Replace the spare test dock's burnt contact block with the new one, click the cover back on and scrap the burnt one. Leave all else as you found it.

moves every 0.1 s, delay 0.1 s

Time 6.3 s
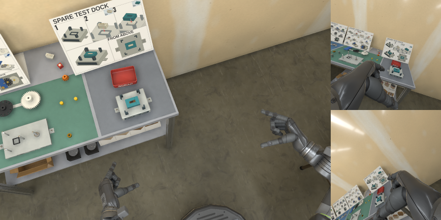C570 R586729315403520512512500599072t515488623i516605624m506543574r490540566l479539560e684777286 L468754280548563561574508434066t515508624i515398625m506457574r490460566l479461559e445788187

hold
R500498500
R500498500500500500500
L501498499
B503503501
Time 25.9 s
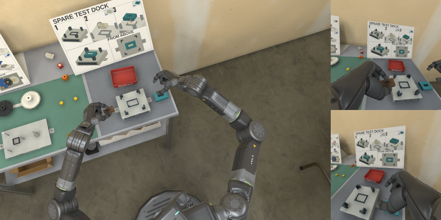C570 R492788383435574481476503597026t515519624i515575625m506544574r490540566l478539559e590784327 L438786349558572538554501416009t515470624i515436625m506455563r490457556l478458551e399799250

R476435498499511499500t500504499i500495499m500500499 L477479478500496499500
R477435497501514497500t500499500i500501500m500500501 L488488488500498499500
R477435497502516495500t500499500i500501500
R477433496503517493500 L501499499
R476433495504518492500
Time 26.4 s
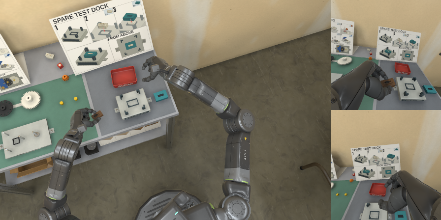C570 R480756383437578498500503600024t515519624i515574625m506543574r490540566l478539559e571762332 L432781343557571541558501418009t515470624i515436625m506455563r490457556l478458551e396797246

R477436494504517491500
R478439494503514492500
R483450495502510495500 Lt501482494
R489464496502506497500
R496481499501503499500
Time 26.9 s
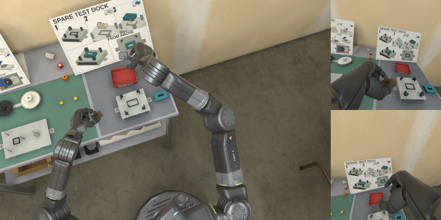C570 R470730382447584514521498598025t515519624i515574625m506543575r490540566l478539559e550737325 L431781343557571541557501418009t514469624i515436625m506455563r490457556l478458551e396797246

hold
R502499500
hold
L501498499
hold
hold
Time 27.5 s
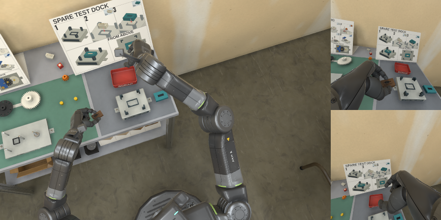C570 R470728382447584514522497597025t515519624i515574625m506543575r490540566l478539559e548736325 L432781343557571541557501418009t514469624i515436625m506455563r490457556l478458551e396797246

R502499500 L502498499
hold
hold
R502499499
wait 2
B502501501
B508504502
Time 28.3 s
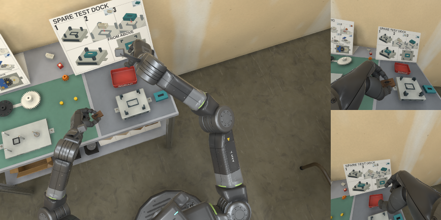C570 R470728382447584514522497597025t515519624i515574625m506543575r490540566l478539559e549736325 L432781343557571541557501418009t514469624i515436625m506455563r490457556l478458551e396797246

L501499500 B517509504
B527515507
B535520509
B543524511
B549527513
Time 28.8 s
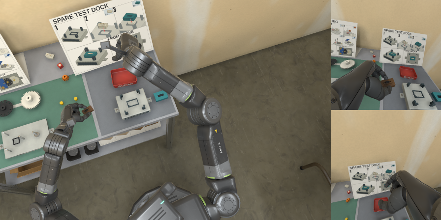C570 R453728391447584513520497598025t515519624i515574625m506543575r490540566l478539559e532736336 L416780351556571543560501420009t514469624i515436625m506455563r490457556l478458551e382797254

B554530515
B558532516
B560533516
B561534516
B560534516
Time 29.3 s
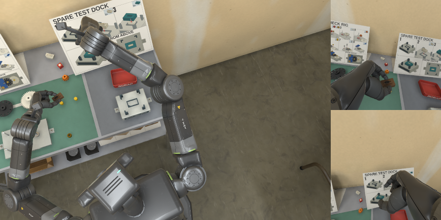C570 R416728408446584510514498599025t515519624i515574625m506543575r490540566l478539559e498736357 L381781367554571546564501423009t514469624i515436625m506455563r490457556l478458551e353797267

B558532515
B554530514
B549527513
B543524511
B536520510
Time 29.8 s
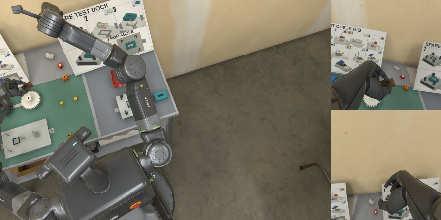C570 R381728422446584507509497600025t515519624i515574625m506543575r490540566l478539559e467736375 L348781378551571548568501426009t514469624i515436625m506455563r490457556l478458551e326797277

B528515507
B518509505
B509505502
hold
hold
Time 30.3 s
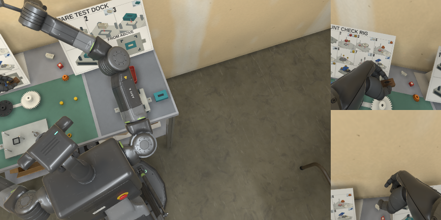C570 R371728426446584506507497600025t515519624i515574625m506543575r490540566l478539559e457736381 L339780382551571549569501427009t514469624i515436625m506455563r490457556l478458551e317797280

hold
hold
hold
hold
hold
